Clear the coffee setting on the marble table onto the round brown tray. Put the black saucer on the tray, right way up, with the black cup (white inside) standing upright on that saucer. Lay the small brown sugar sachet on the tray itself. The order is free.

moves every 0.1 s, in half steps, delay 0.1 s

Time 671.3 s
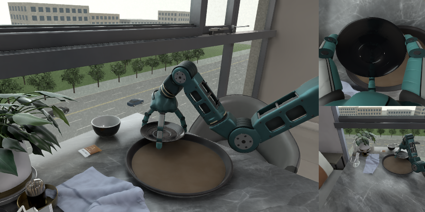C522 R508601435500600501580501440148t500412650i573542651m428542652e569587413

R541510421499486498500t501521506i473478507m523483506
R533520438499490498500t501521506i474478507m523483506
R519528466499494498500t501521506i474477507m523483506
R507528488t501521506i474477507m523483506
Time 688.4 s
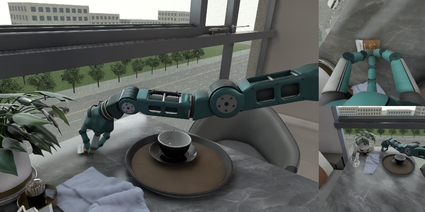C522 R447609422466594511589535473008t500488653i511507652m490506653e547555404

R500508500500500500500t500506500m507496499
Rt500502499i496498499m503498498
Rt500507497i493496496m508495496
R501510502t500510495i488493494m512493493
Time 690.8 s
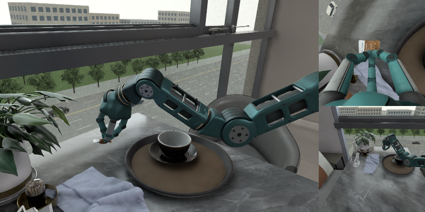C522 R463593413469594513586534461000t500494652i506503652m494503653e555573397

R548500471501510497500
R569498460501514497500
R587500451498518497500
R596500445498522497500
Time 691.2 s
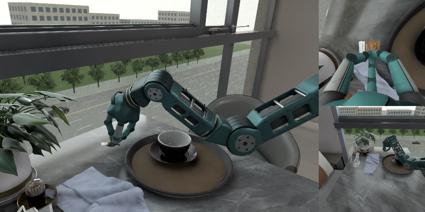C522 R472593407471594515583533456000t500494652i506503652m494503653e560579393

R597500444498522497500
R599500443499522496500
R599500443498522494500
R599500443498522494500
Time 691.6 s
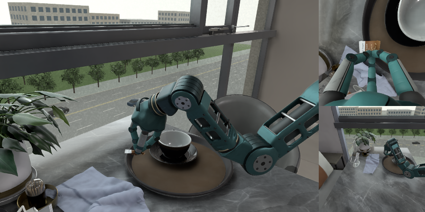C522 R489593398474595517577532445000t500494652i506503652m494503653e568588385

R596504445498522494500
R587512451497522495500
R561532465498516497500
R535552480
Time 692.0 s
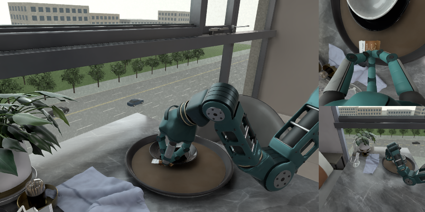C522 R512594385480596520567528432000t500494652i506503652m494503653e576593377

R515554493501502497500
R503546498
R500530500
R500520500
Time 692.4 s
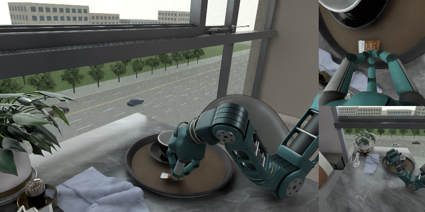C522 R516604383481596520565528429000t500494652i506503652m494503653e583598377

R500510500t500503497i496498496m506497495
R500506500t500490499i508504499m493504498
Rt500486500i516509501m484509500
R500498500t500484500i517510501m483510500
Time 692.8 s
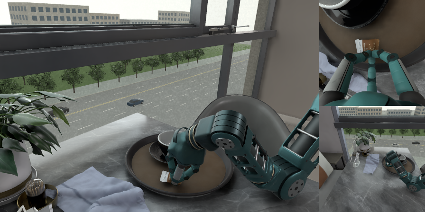C522 R516606383481596520565527429000t500493652i506504651m494503652e585599378

Rt500488501
Ri505503500m494503500
hold
hold
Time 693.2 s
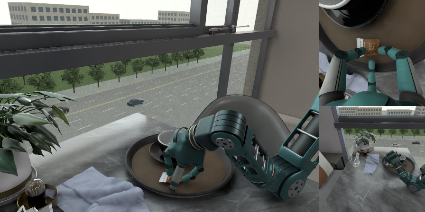C522 R516606383481596520565527429036t500474653i523513652m477513652e585599378

R498492501
R500482500
R500472500
R500462500t500496500i503501501m498501501
R500446500t500491500i507504501m493504501
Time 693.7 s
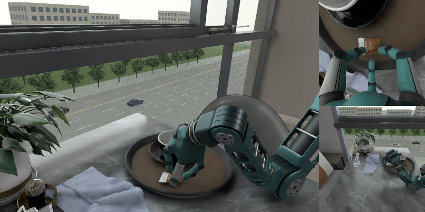C522 R516604383481596520565527429036t500474653i523513652m477513652e583598377

R500432500499500503500t500486500i512507500m488507500
R500426500501500504500t500486500i512507500m488507500
R500432500501500504500t500491500
R500450500499500503500
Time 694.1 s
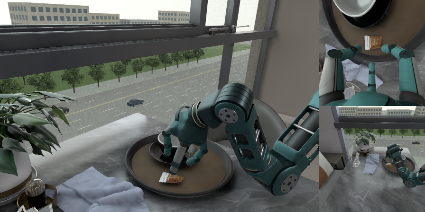C522 R516590383480596520565529429060t500461653i533519653m467519653e576592374

R500468500m498501500
R500486500
hold
R500500500
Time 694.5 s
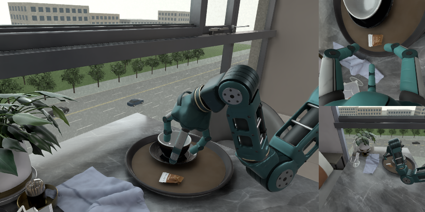C522 R516583383478596520564529429069t500457653i537521653m463521653e573588373

hold
hold
hold
hold
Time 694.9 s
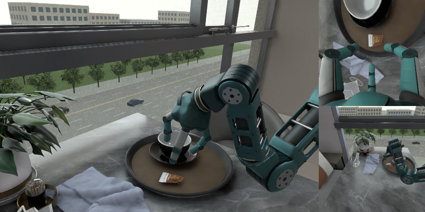C522 R516582383478596520564529429069t500457653i537521653m463521653e573588373

hold
hold
hold
hold
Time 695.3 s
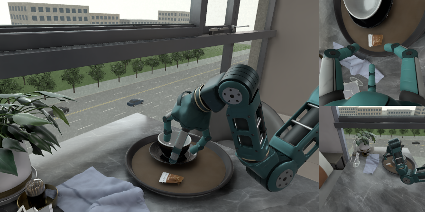C522 R516582383478596520564529429069t500457653i537521653m463521653e573588373

done
